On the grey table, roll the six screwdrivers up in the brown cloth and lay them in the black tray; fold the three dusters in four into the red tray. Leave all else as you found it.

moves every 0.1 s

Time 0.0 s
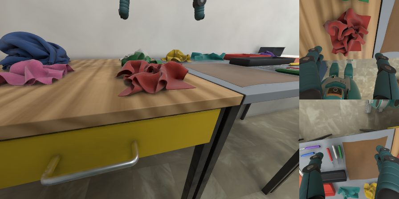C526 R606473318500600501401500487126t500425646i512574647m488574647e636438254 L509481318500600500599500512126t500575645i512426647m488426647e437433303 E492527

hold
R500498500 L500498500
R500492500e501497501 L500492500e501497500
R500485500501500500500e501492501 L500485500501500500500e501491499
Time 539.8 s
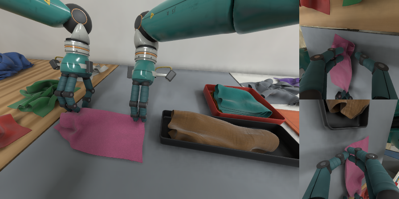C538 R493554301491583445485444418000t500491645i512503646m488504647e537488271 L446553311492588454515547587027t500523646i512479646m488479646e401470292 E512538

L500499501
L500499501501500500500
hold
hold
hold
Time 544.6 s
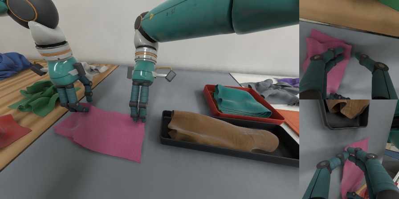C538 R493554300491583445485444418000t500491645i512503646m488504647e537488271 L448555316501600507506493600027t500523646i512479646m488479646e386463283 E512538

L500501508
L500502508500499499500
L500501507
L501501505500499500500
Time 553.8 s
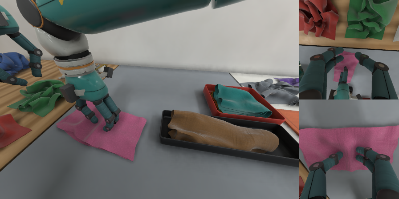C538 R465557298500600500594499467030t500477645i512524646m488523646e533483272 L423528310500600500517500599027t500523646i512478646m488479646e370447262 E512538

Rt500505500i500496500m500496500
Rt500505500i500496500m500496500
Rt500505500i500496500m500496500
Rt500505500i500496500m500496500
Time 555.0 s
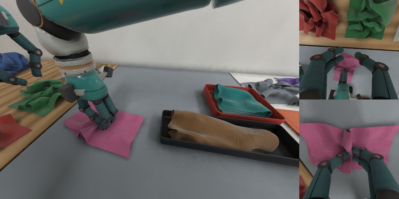C538 R465556298500600500594500467004t500492646i512513647m488512647e534483272 L423528310500600500517500599027t500523646i512478646m488479646e370447262 E512538

Rt500501499i500495500m500494500
Ri500494500
Ri500493499m500498499
Ri500493499
Rt500505498i500496498m500496498
Rt500510495i500492496m500492497
Rt500516493i500488495m500488496
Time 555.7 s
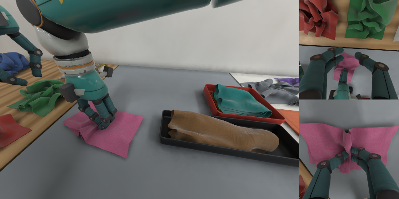C538 R465556298500600500594500467002t500490646i512510647m488509647e534483272 L423528310500600500517500599027t500523646i512478646m488479646e370447262 E512538

Rt500517492i500487495m500486495
Rm500487495
Ri500487494
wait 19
R500499500
R500496500
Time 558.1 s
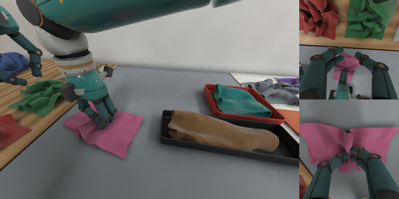C538 R465556298500600500594500467000t500491646i512509647m488508646e534483272 L423528310500600500517500599027t500523646i512478646m488479646e370447262 E512538

R501492500
R501488500 L500499500
R500486500
R500487501
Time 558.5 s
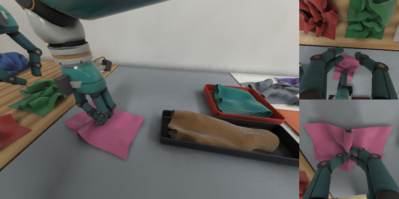C538 R465551298500600500594500467000t500491646i512509647m488508647e535480273 L423527310500600500517500599027t500523646i512478646m488479646e370447262 E512538

R501487501
R501487501
R501487501500499500500
R501487501
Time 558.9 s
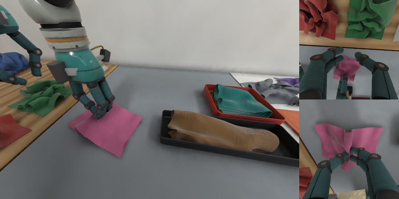C538 R466546298500600500594500467000t500491646i512509647m488508647e536477274 L423528310500600500517500599027t500523646i512478646m488479646e370447262 E512538

R501487502500499500500
R501488502500499500500
R501488501
R501487501500499500500
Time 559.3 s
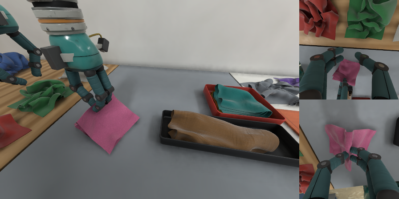C538 R466540299500600500595500468000t500491646i512509647m488508647e536474274 L423528310500600500517500599027t500523646i512478646m488479646e370447262 E512538

R502487501
R502488502500499500500
R502488502
R502487502500499500500
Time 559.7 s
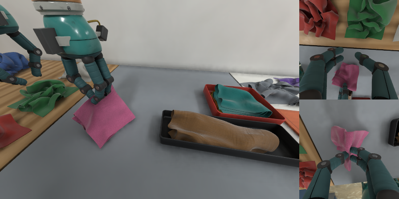C538 R467535300500600500595500470000t500491646i512509647m488508647e537470275 L423528310500600500517500599027t500523646i512478646m488479646e370447262 E512538

R502488503
R503489504500498500500
R505490506
R506490506500498500500
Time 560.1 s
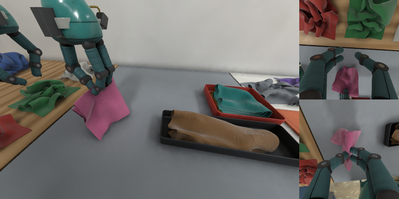C538 R468529301500600500596500472000t500491646i512509647m488508647e539468275 L423528310500600500517500599027t500523646i512478646m488479646e370447262 E512538

R506490507
R505490507499499500500
R506491507499498500500
R506491507500498500500
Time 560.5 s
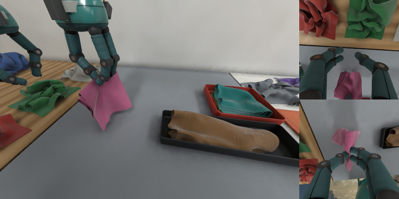C538 R470525304500600500596500474000t500491646i512509647m488508647e540465276 L423528310500600500517500599027t500523646i512478646m488479646e370447262 E512538

R506491507
R506491507500499500500
R505492506500498500500
R504494505
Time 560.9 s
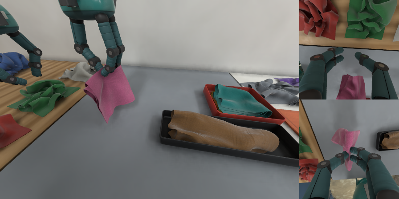C538 R473521307500600500597500477000t500491646i512509647m488508647e541463276 L423528310500600500517500599027t500523646i512478646m488479646e370447262 E512538

R503496503
R502497502
R501498501500499500500
hold
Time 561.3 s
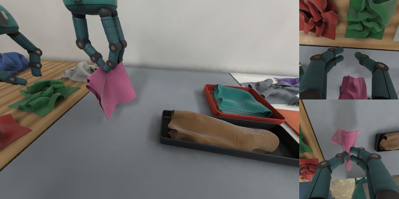C538 R474520308500600500597500477000t500491646i512509647m488508647e542462276 L423528310500600500517500599027t500523646i512478646m488479646e370447262 E512538

hold
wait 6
R504500504
R509499508
R515498512501500501500
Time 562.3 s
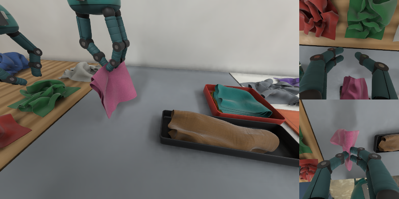C538 R476520310500600500598500478000t500491646i512509647m488508647e543462276 L423528310500600500517500599027t500523646i512478646m488479646e370447262 E512538

R519497515501499502500
R521496516500498502500
R521496516500499502500
R520497516
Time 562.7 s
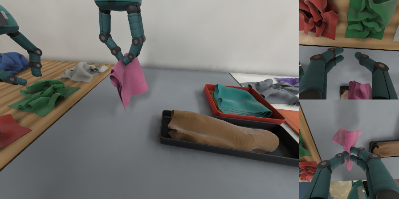C538 R483518316497600500598503479000t500491646i512509647m488508647e550462277 L423528310500600500517500599027t500523646i512478646m488479646e370447262 E512538

R520497516500499501500
R522497515500499502500
R523498512501499502500
R524498509501499502500
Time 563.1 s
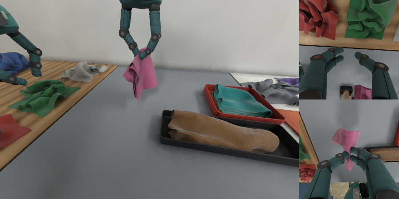C538 R494517323495600501598506481000t500491646i512509647m488508647e557462277 L423528310500600500517500599027t500523646i512478646m488479646e370447262 E512538

R524498507501499503500
R525500505501499504500
R526501504501499504500
R527500503500500503500
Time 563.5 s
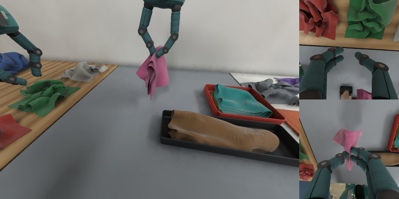C538 R505517326489599502598511482000t500491646i512509647m488508647e568463276 L423528310500600500517500599027t500523646i512478646m488479646e370447262 E512538

R527500503500500503500e525507494
R526500502501499503500
R526502501501499503500
R526501499500500504500
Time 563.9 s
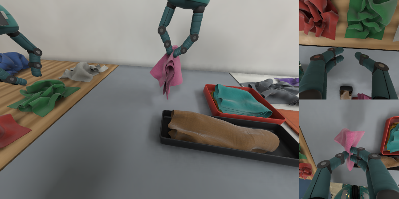C538 R516517327485599503597516483000t500491646i512509647m488508646e579465273 L423528310500600500517500599027t500523646i512478646m488479646e370447262 E512538

R526502497500500504500
R527503496500500503500
R526503496501500503500
R522503497501500503500
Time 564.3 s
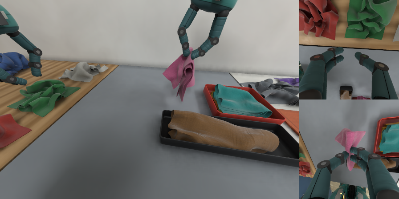C538 R526518326480598503596520483000t500491646i512509647m488507646e590467268 L423528310500600500517500599027t500523646i512478646m488479646e370447262 E512538

R517502498500500503500
R512501498
R509501499500500501500
hold
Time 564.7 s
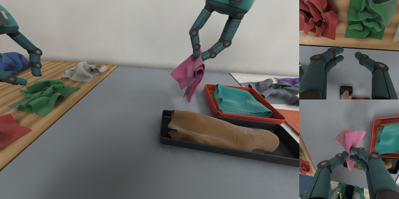C538 R533518325476597504596524483000t500491646i512509647m488507646e595469265 L423528310500600500517500599027t500523646i512478646m488479646e370447262 E512538

hold
hold
hold
hold
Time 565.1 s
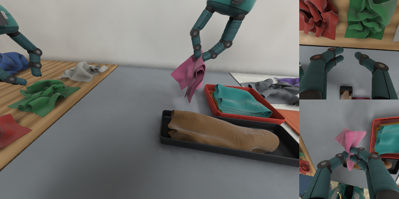C538 R534519325476597504596524483000t500491646i512509647m488507646e596469265 L423528310500600500517500599027t500523646i512478646m488479646e370447262 E512538

hold
hold
hold
hold
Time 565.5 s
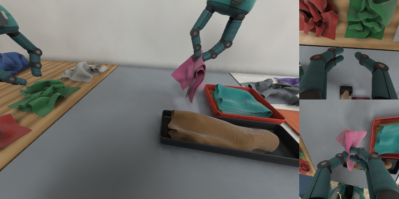C538 R534519325476597504596524483000t500491646i512509647m488507646e596469265 L423528310500600500517500599027t500523646i512478646m488479646e370447262 E512538

hold
hold
hold
hold
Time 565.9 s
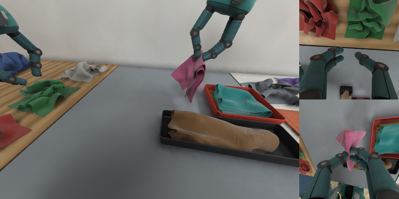C538 R534519325476597504596524483000t500491646i512509647m488507646e596469265 L423528310500600500517500599027t500523646i512478646m488479646e370447262 E512538

hold
hold
hold
hold
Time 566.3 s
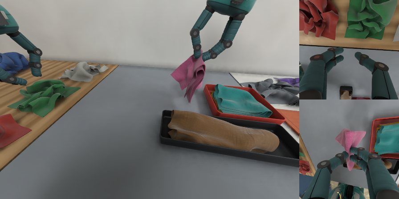C538 R534519325476597504596524483000t500491646i512509647m488507646e596469265 L423528310500600500517500599027t500523646i512478646m488479646e370447262 E512538

hold
hold
hold
hold
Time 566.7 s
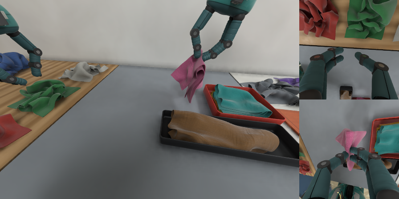C538 R534519325476597504596524483000t500491646i512509647m488507646e596469265 L423528310500600500517500599027t500523646i512478646m488479646e370447262 E512538

hold
hold
R501502500
R503505499
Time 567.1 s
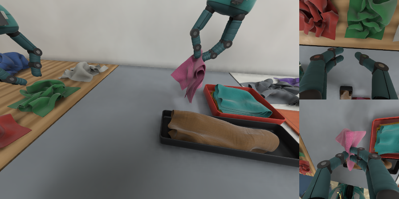C538 R534519325476597504596524483000t500491646i512509647m488507646e596469265 L423528310500600500517500599027t500523646i512478646m488479646e370447262 E512538

R505508499500500501500
R505510500
R506510500501500501500
R507509499
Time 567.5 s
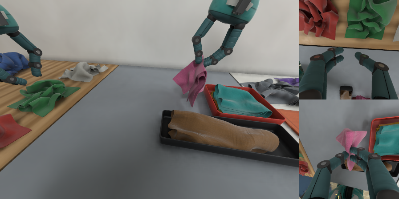C538 R536523324475597504595525483000t500491646i512509647m488507646e598471263 L423528310500600500517500599027t500523646i512478646m488479646e370447262 E512538

R509507498500500501500
R510506498500500502500
R511505498
R511503498500500502500
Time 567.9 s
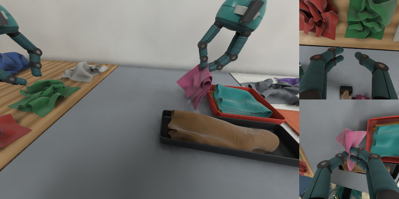C538 R540526324473596505595527483000t500491646i512509647m488507646e601473261 L423528310500600500517500599027t500523646i512478646m488479646e370447262 E512538

R512502498
R513502498500500502500
R512502498501500502500
R512502498501500502500
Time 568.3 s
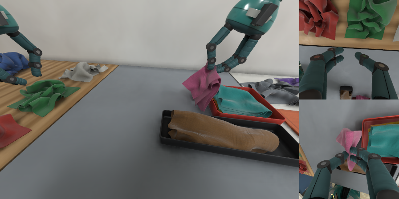C538 R546527323470595505594530483000t500491646i512509646m488507646e605474258 L423528310500600500517500599027t500523646i512478646m488479646e370447262 E512538

R512502497
R512501497500500502500
R513501498
R513502498500500502500
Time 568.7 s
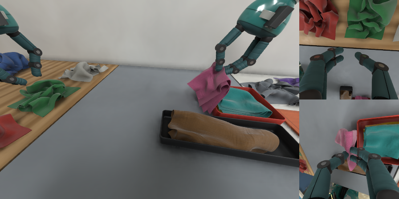C538 R551527322468595506593532484000t500491646i512509646m488507646e608475254 L423528310500600500517500599027t500523646i512478646m488479646e370447262 E512538

R512502498
R512502498500500501500
R512503498
R512504498
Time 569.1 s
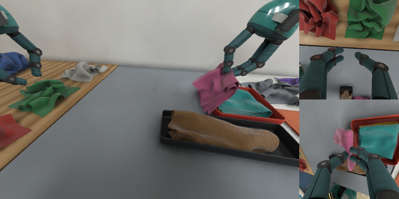C538 R556528321466594506593534484000t500491646i512509646m488507646e611475251 L423528310500600500517500599027t500523646i512478646m488479646e370447262 E512538

R509503498
R507502498
R505502499
R504501499
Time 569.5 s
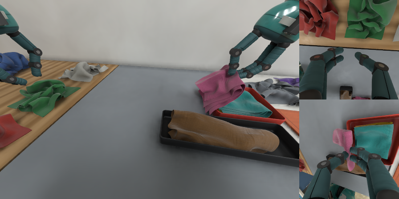C538 R559529320466594506593534484000t500491646i512509646m488507646e613476250 L423528310500600500517500599027t500523646i512478646m488479646e370447262 E512538

hold
R501500500
hold
hold
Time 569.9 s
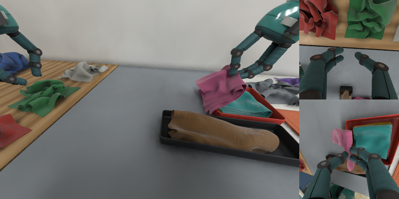C538 R560530320466594506593534484000t500491646i512509646m488507646e613476249 L423528310500600500517500599027t500523646i512478646m488479646e370447262 E512538

hold
hold
R502501500
R505503499
R509505498
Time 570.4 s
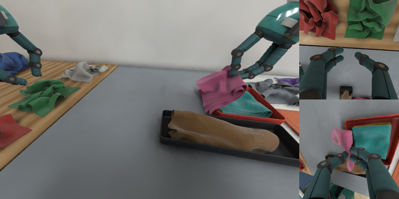C538 R561530320466594506593534484000t500491646i512509646m488507646e613476249 L423528310500600500517500599027t500523646i512478646m488479646e370447262 E512538

R511506498
R512506498
R512506498
R512506498
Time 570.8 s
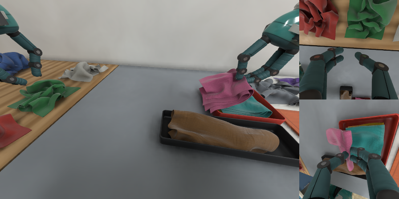C538 R566533319466594506593534484000t500491646i512509646m488507646e615477247 L423528310500600500517500599027t500523646i512478646m488479646e370447262 E512538

R512507498
R511507498
R511507498
R511507498500500499500
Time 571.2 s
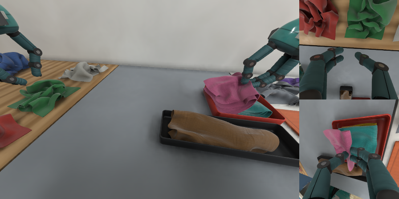C538 R571535318466594506593534484000t500491646i512509646m488507646e617478245 L423528310500600500517500599027t500523646i512478646m488479646e370447262 E512538

R511508498500500497500
R511508498500500496500
R510508498499500497500
R510508498499500496500
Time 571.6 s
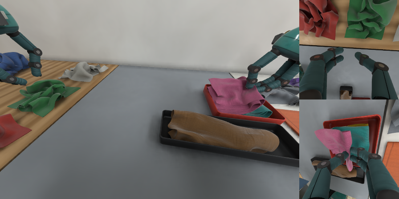C538 R575539318470595505594530484000t500491646i512509646m488507646e617478244 L423528310500600500517500599027t500523646i512478646m488479646e370447262 E512538

R509509498499500496500
R508507498500500496500
R506505499499500495500
R504504499499500496500
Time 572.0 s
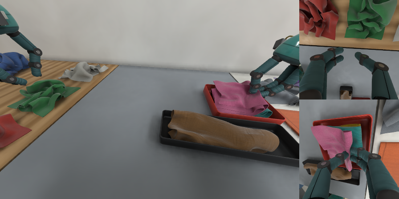C538 R580542317476597504595525483000t500491646i512509647m488507646e617478244 L423528310500600500517500599027t500523646i512478646m488479646e370447262 E512538

R502503500500500497500
hold
R501500500
hold
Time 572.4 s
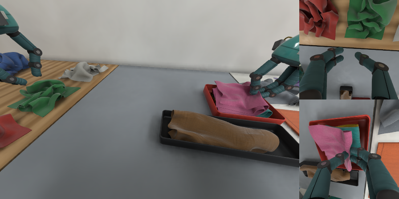C538 R580543317480598504596521483000t500491646i512509647m488507646e617478244 L423528310500600500517500599027t500523646i512478646m488479646e370447262 E512538

hold
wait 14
R502501500
R504502499
R505502499
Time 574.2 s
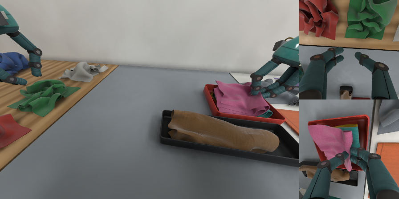C538 R581544316480598504596521483000t500491646i512509647m488507646e618478243 L423528310500600500517500599027t500523646i512478646m488479646e370447262 E512538

R504502499
R504502499
R504502499
hold
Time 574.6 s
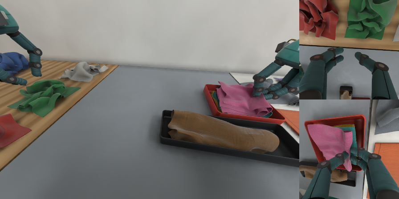C538 R583545316480598504596521483000t500491646i512509647m488507646e618479243 L423528310500600500517500599027t500523646i512478646m488479646e370447262 E512538

hold
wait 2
R500500500499500499500i500488495
Rt500510495i500494497m500495497
R501499500500500498500t500495498i500506499m500507499
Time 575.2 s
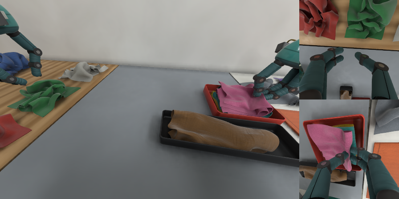C538 R583545316480598503596520483000t500491646i512509647m488507646e618478243 L423528310500600500517500599027t500523646i512478646m488479646e370447262 E512538

R501499500500500498500t500484500i500515500m500517500
R500499500500500498500t500481500i500517500m500519500
R500499500499500498500t500486501i500513501m500513501
R500499500499500498500t500494500i500506500
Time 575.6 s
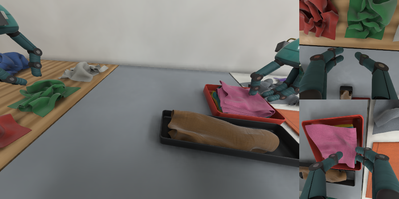C538 R584544316483599503597517483033t500474645i512525646m488524646e617478244 L423528310500600500517500599027t500523646i512478646m488479646e370447262 E512538

R500499500500500498500t500499500
R500500500500500498500
R501499500500500498500
R500499500499500498500
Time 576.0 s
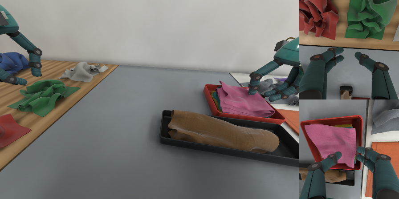C538 R584544316486599503598514483036t500473645i512526646m488526647e617477244 L423528310500600500517500599027t500523646i512478646m488479646e370447262 E512538

R500499500499500498500
R500499500500500498500
R501499500500500498500
hold
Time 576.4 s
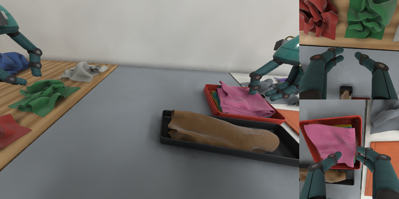C538 R584544316490599502598511483036t500473645i512526646m488526647e617477245 L423528310500600500517500599027t500523646i512478646m488479646e370447262 E512538

hold
R500498500500500499500
R500495500
R500491500499500498500
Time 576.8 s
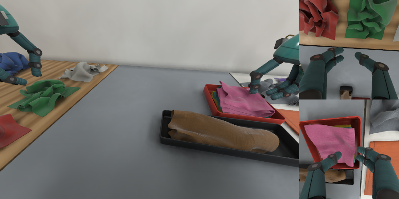C538 R584542316491600502598510483036t500473645i512526646m488526647e617476245 L423528310500600500517500599027t500523646i512478646m488479646e370447262 E512538

R499489500499500497500
R498489500500500497500
R498489499500500497500
R497490499499500498500
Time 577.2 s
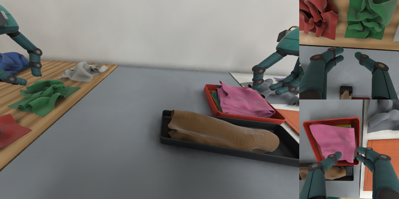C538 R584538316495600501598505482036t500473645i512526646m488526647e616473246 L423528310500600500517500599027t500523646i512478646m488479646e370447262 E512538

R495490499499500498500
R494490499
R495489499500500498500
R495489499
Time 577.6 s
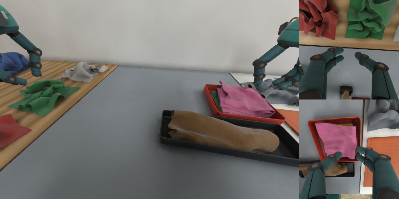C538 R582533315498600501598502482036t500473645i512526646m488526647e616471247 L423528310500600500517500599027t500523646i512478646m488479646e370447262 E512538

R495490499500500499500
R496492499499500499500
R497493500
R497495500500499499500
